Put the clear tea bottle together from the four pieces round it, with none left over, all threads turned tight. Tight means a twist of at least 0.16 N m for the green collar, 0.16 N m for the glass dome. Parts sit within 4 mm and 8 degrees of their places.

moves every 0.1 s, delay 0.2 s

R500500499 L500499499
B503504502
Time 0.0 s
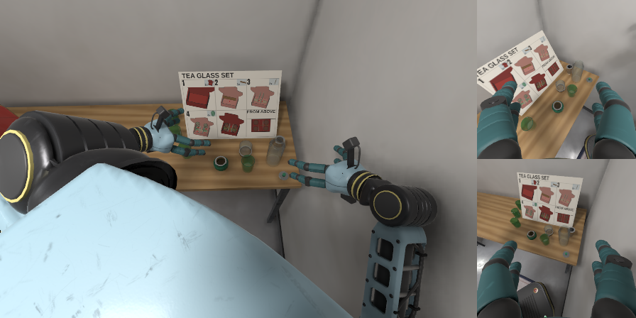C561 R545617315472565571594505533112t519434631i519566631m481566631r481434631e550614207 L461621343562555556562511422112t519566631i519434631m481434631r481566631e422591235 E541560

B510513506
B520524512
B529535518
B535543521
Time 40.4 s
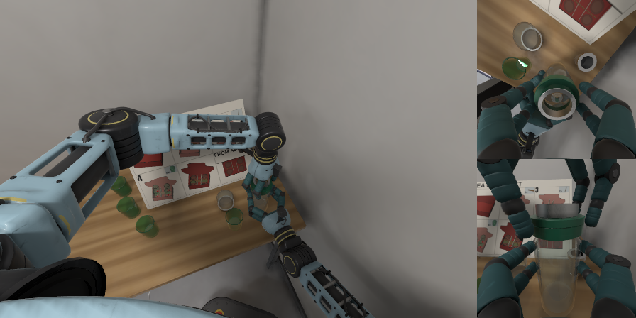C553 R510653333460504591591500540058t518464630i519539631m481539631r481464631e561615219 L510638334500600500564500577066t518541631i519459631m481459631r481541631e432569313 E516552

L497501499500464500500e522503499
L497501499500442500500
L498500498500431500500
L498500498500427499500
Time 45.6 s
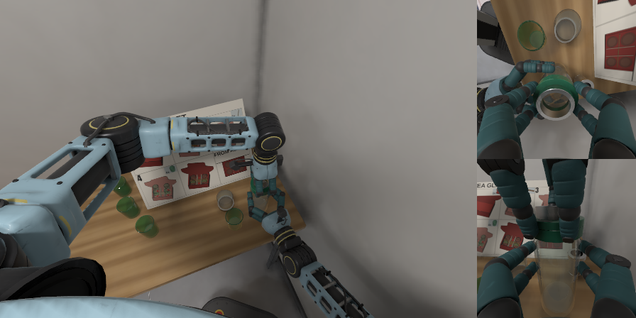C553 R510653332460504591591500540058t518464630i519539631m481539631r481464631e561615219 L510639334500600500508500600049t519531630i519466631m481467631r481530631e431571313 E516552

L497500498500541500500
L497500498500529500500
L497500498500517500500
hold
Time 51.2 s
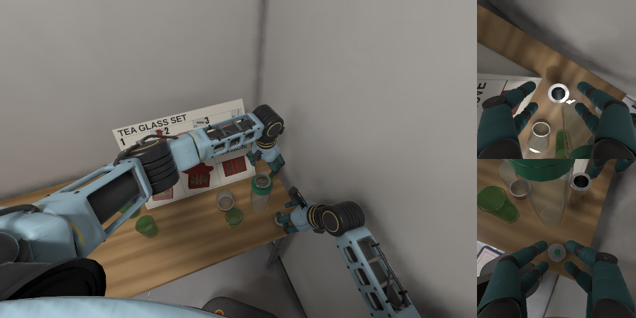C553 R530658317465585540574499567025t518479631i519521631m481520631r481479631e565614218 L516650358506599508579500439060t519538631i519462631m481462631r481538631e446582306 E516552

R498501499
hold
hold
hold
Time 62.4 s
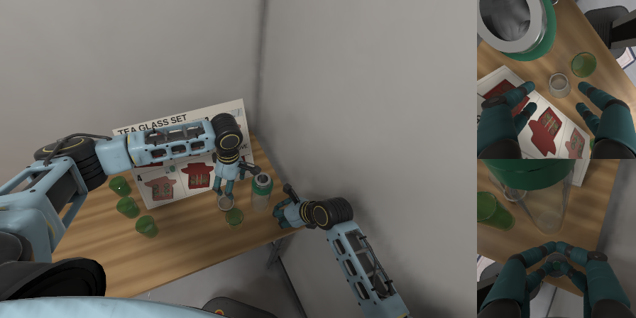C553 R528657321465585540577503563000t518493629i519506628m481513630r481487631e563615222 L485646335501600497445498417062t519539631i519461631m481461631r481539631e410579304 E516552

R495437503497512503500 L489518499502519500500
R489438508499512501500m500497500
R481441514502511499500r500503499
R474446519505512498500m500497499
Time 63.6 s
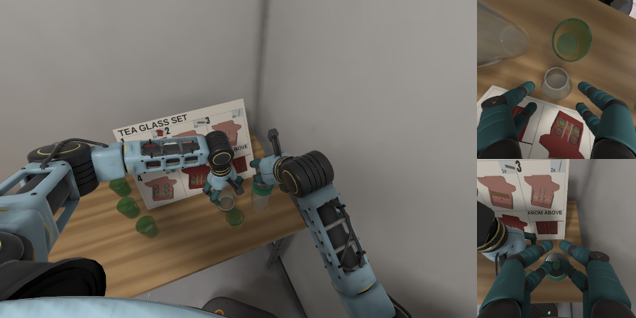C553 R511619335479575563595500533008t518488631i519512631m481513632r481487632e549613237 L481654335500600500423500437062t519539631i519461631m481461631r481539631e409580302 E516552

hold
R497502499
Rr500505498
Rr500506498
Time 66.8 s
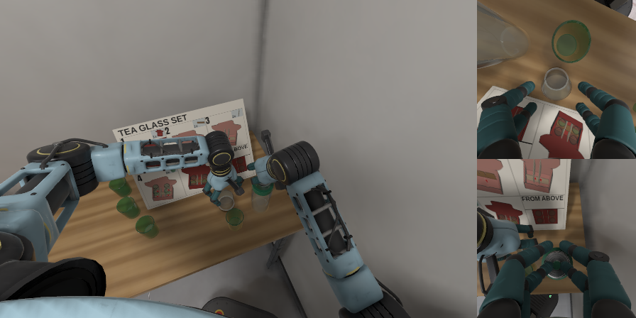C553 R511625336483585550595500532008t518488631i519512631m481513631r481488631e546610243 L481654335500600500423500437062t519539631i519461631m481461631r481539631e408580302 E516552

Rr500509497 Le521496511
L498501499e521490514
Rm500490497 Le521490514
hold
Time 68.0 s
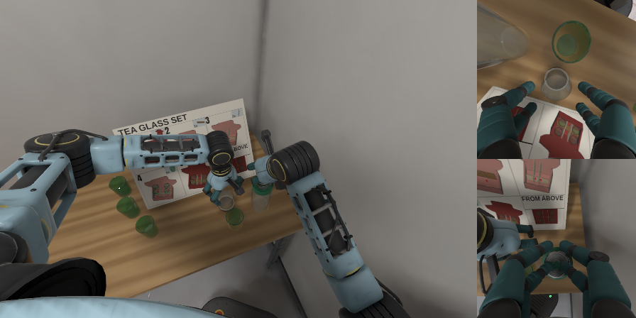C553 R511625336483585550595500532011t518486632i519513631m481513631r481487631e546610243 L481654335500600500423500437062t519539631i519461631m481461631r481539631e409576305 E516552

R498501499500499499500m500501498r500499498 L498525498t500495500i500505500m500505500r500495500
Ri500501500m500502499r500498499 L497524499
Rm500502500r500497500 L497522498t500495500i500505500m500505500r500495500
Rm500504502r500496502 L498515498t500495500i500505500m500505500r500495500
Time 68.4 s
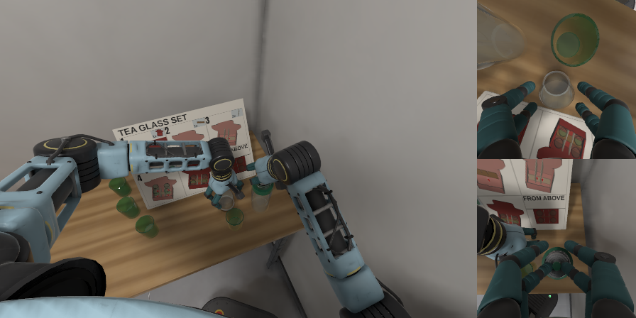C553 R510625336482585550594500534022t518481631i519520631m481515629r481486628e547610243 L481662335500600500423500436056t519536631i519463631m481464631r481536631e411579304 E516552

R499499498r500496502 Lt500495500i500505500m500505500r500495500
R499491497502499501500m500503502r500497502 Lt500495500i500505500m500505500r500495500
R501485495505498502500 Lt500495500i500505500m500505500r500495500
R504491488513496506500 Lt500501500i500505500m500499500r500498500
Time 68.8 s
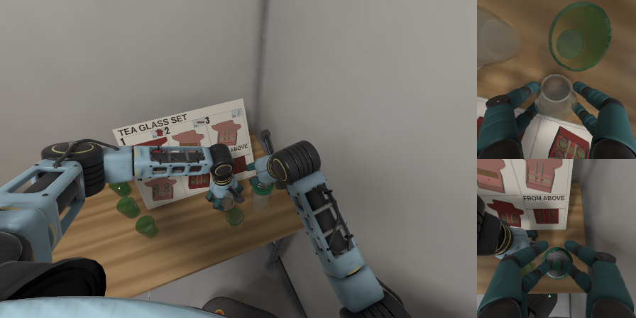C553 R511624336482585550594500534022t518481631i519520631m481518630r481482630e547610243 L481666335500600500423500437046t519530631i519469631m481468631r481531631e412581304 E516552

R508506480521494510500 L498499499t500495499i500508498m500509498r500491498
R511522474528493513500 L498488499t500485496i500523493m500524493r500477493
R513533470532494514500t500494500i500505500m500506500r500494500 L499474499500497500500t500475492i500535486m500537486r500464485
R512541470534496515500t500482500i500517500m500518500r500483500 L504454500499486501500t500474491i500537484m500538484r500462483
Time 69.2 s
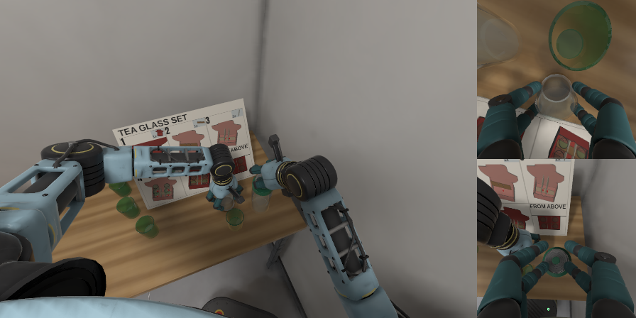C553 R513623331471571564592502540022t518481631i519520631m481519631r481481631e553615228 L482665334500600500423500437041t519529631i519471631m481470631r481529631e412580303 E516552

R509548471534498515500t500472500i500528500m500528500r500472500 L509440501498474503500i500537484e522483516
R507554475534501515500t500475499i500526500m500526500r500474500 L515430502498463505500t499476492
R507558479533504514500 L519427503499456506500r500463484
R507553482528505512500 L524427502500452505500
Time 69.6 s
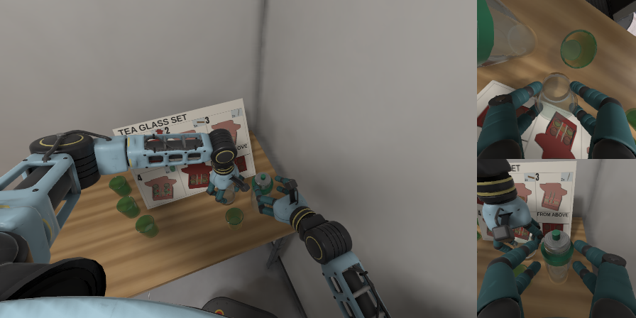C553 R516639324458530585590501544077t518452631i519545632m481546632r481454632e561615204 L485643336497600498445497416039t519527630i519472631m481471631r481528630e410575308 E516552

R506542485521505509500 L528428500502450504500
R503525489513503505500 L536432496503449502500e556481517
L543438493504448500500
L546453491504452497500
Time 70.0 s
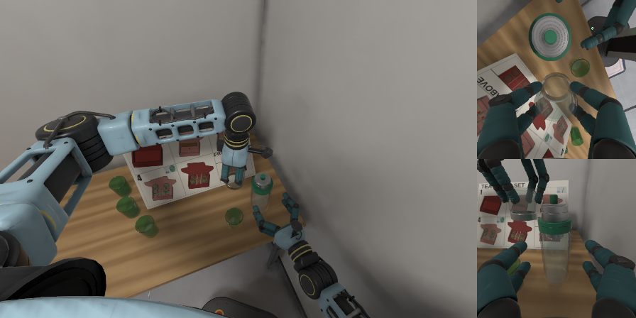C553 R518651319460506592592500540085t518449631i519550631m481551631r481450631e567613205 L493622336494600498493497400039t519527630i519472631m481471631r481528631e418569311 E516552

L544471491503459495500
L532491493502472495500
L518504496501484496500
L506508498
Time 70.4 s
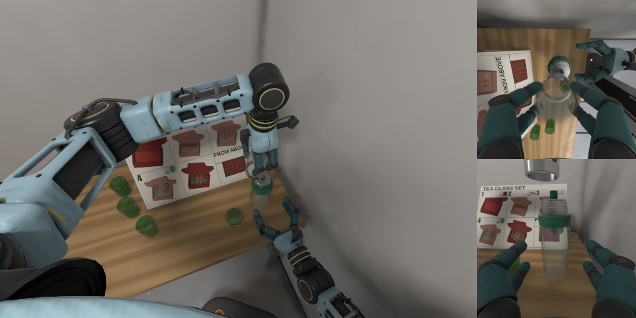C553 R518652319461504592592500540085t518449631i519550631m481551631r481449631e567613206 L509610334498600500542500409039t519527630i519472631m481471631r481528631e430567314 E516552

hold
hold
hold
hold
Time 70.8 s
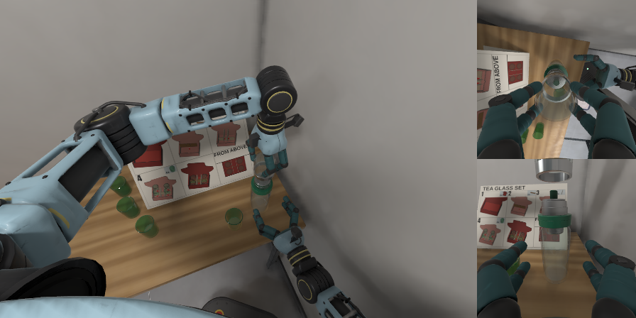C553 R518652319460505592592500540085t518449631i519550631m481551631r481449631e567613206 L511612334500600500547500412039t519527630i519472631m481471631r481528631e432568313 E516552

hold
R494501505 L495504503
R489501513 L491508507
R484501520 L490513507
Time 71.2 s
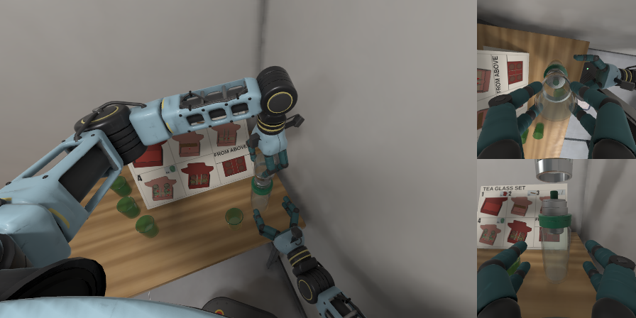C553 R518652319460505592592500540085t518449631i519550631m481551631r481449631e566613206 L511612334500600500547500412039t519527630i519472631m481471631r481528631e432568314 E516552

R482502524 L492516505
R483502525 L495517501
R484501524 L497515499
R486501522 L498510497
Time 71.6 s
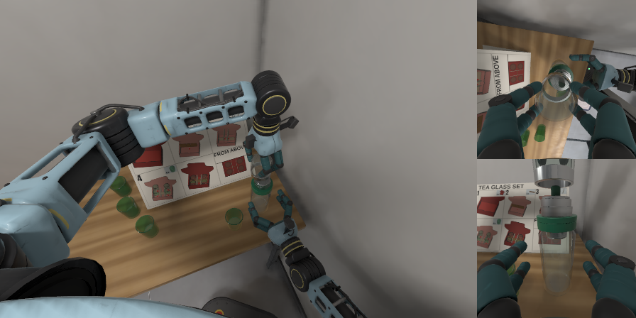C553 R513653327460504592592500540085t518449631i519550631m481551631r481449631e562615213 L509617336500600500547500412039t519527630i519472631m481471631r481528631e430570313 E516552

R488501519t500506500i500496500m500495500r500505500
R492500512 L498502498
Rt500506500i500496500
Rt500506500i500496500m500495500r500505500
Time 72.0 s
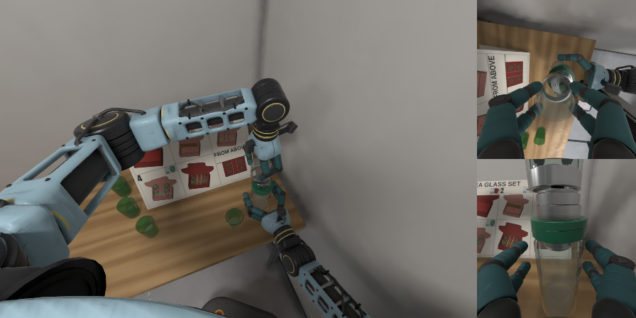C553 R510653334461504592592500540078t518453631i519548631m481548631r481452631e559616220 L509620336500600500547500412039t519527630i519472631m481471631r481528631e430571312 E516552

Rt500506500i500496500m500495500r500505500 L498500498500499500500
Rt500506500i500496500m500495500r500505500
Rt500506500i500496500m500495500r500505500
Rt500505500i500496500m500495500r500505500
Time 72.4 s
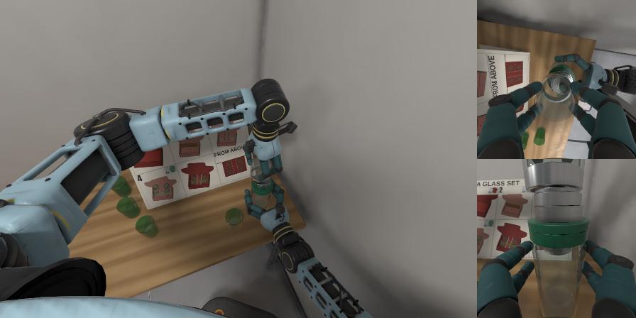C553 R510653335461505592592500540067t518460631i519544631m481543631r481457631e558616220 L509620336500600500547500412039t519527630i519472631m481471631r481528631e430571312 E516552

Rt500505500i500496500m500500499r500505500
Rt500505500i500496500m500501500r500505500
Rt501500500i500495500r500505500
Rt500499500i500501500r500505500
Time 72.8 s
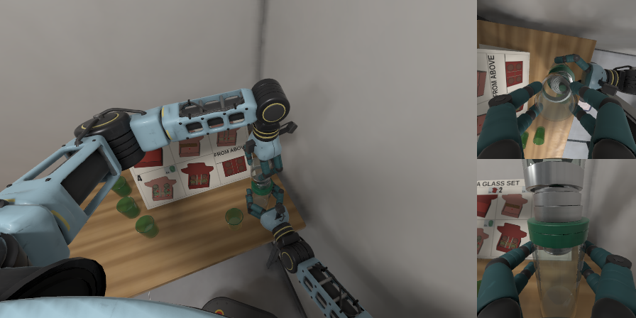C553 R510653335460505592592500540059t518466631i519541631m481542631r481463631e558616220 L509620336500600500548500412039t519527630i519472631m481471631r481528631e430571312 E516552

Rr500505500
Rt500504500i500494500m500493500r500506499
Rt500515497i500477496m500477497r500522495
Rt500524493i500462490m500463491r500535488
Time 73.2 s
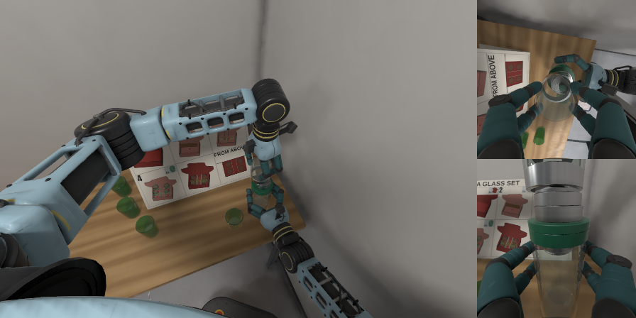C553 R510653335460505592592500540060t518465631i519541631m481542631r481466631e558616220 L509620336500600500548500412039t519527630i519472631m481471631r481528631e430571312 E516552

Rt500526492i500459487m500459488r500540484
Rr500539485
Rr500538485
hold
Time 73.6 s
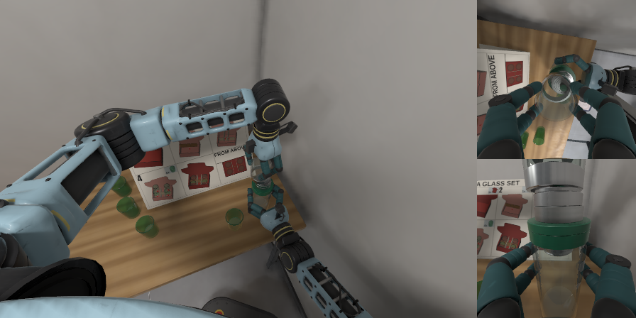C553 R510653335461505592592500540054t519468630i519538631m481539631r481468631e558616220 L509620336500600500548500412039t519527630i519472631m481471631r481528631e431571312 E516552

Rt500513498i500479497m500479497r500520495
Rt500501500i500501500m500501500r500501500 L498500498
Rt500498500i500502500m500502500r500498500 L499500497t499477492i501537483m501537484r501463484
Rt500496500i500504500m500504500r500496500 Li501537483m501537484r501463484
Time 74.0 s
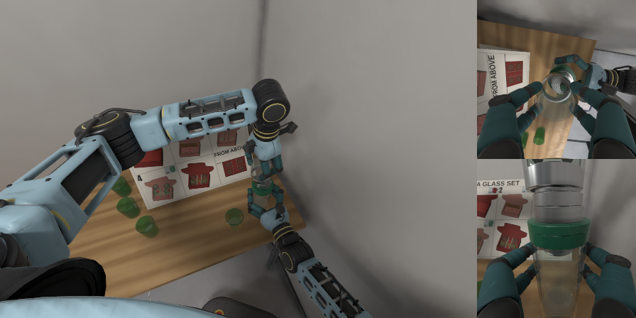C553 R510653335460505592592500540056t519468630i519540631m481540631r481467631e558616220 L509620336500600500548500412039t519527630i519472631m481471631r481528631e431571312 E516552

Rt500489500i500508500m500508500r500489500 L500500496i501537483m501537484r501463484
Rt500488500i500508500r500488500 L500500496i501537484m501537484r501463484
R497499498t500492500i500503500m500503500r500492500 L501500495i501537484m501537484r501463484
Rt500498500i500498500m500497500r500497500 L500500495i501537483m501537484r501463484
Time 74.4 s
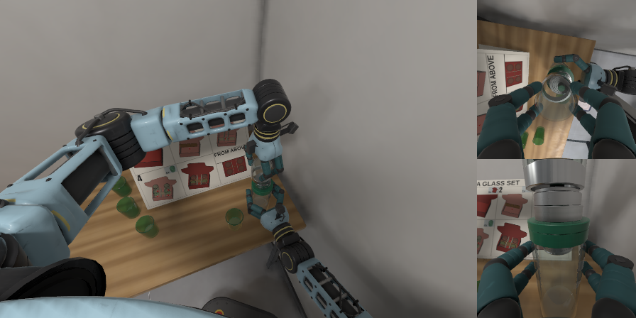C553 R510653335461505592592500540073t519458631i519547631m481547631r481458631e558616220 L510620335500600500547500412039t519527630i519472630m481471631r481528631e431571312 E516552

R497500497 L500500495i501537483m501537484r501463484
R499500495i500497500 L500500496i501537483m501537484r501463484
R501500493 L500500496i501537483m501537484r501463484
R503500491r500501500 Li501537483m501537484r501463484
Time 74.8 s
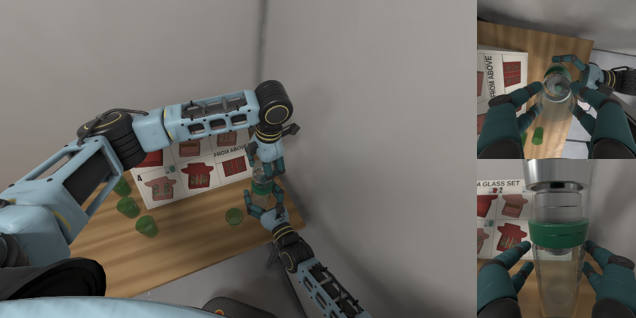C553 R510653335460505592592500540073t519455631i519545631m481545631r481455631e558616220 L511620334500600500548500412039t519527630i519472630m481471631r481528631e432571312 E516552

R503500491 Li501537483m501537484r501463484
Li501537483m501537484r501463484
Rt500506500i500495500m500495500r500505500 Li501537483m501537484r501463484
Rr500505500 Li501537483m501537484r501463484
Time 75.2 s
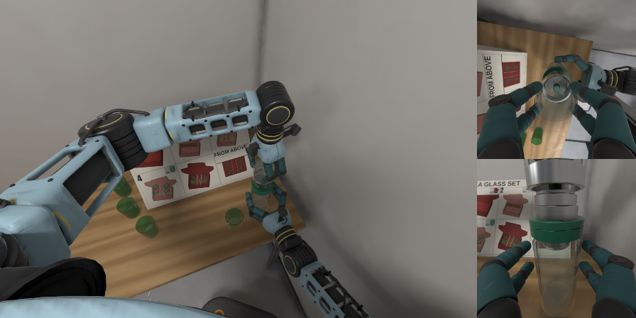C553 R511653332460505592592500540073t519455631i519544631m481545631r481456631e560616218 L511619334500600500548500412039t519527630i519472630m481471631r481528631e432571312 E516552

Rt500506500i500495500m500495500r500505500 Li501537483m501537484r501463484
Rt500506500i500495500m500495500r500505500 Li501537483m501538484r501463484
Rt500501500i500495500m500499500r500505500 Li501537483m502538484r502463484
Ri500499500r500501500 Li502537483m502537484r502463484
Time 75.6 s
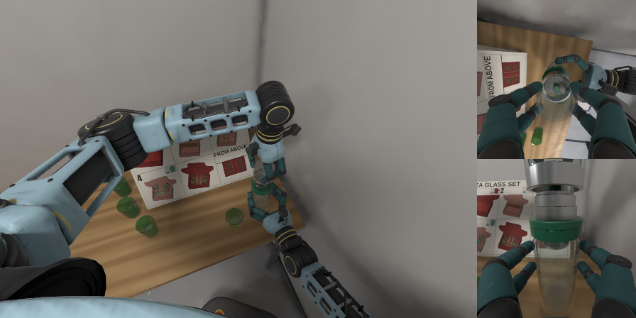C553 R511653332460505592592500540062t519461631i519540631m481540631r481461631e560616218 L511620334500600500548500412039t519527630i519472630m481471631r481528631e432571312 E516552

Rt500511499i500484498m500484498r500515498 Li502537483m502537484r502463484
Rt500522496i500469493m500468493r500530493 Li502537483m502537484r502463484
Rt500529493i500458487m500458487r500541487 Li502537483m502537484r502463484
Li502537483m502538484r502463484
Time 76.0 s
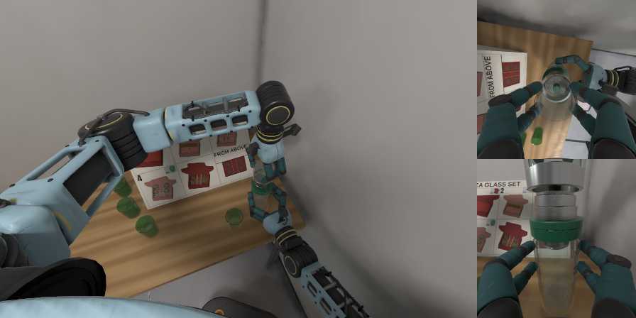C553 R511653332460505592592500540059t519463630i519538631m481539631r481463631e560616218 L511620334500600500548500412039t519527630i519472630m481471631r481528631e432571312 E516552

Li502537483m502538484r502463484
Li502537483m502537484r502463484
Li502537483m502537484r502463484
L497501498i502537483m502537484r502463484
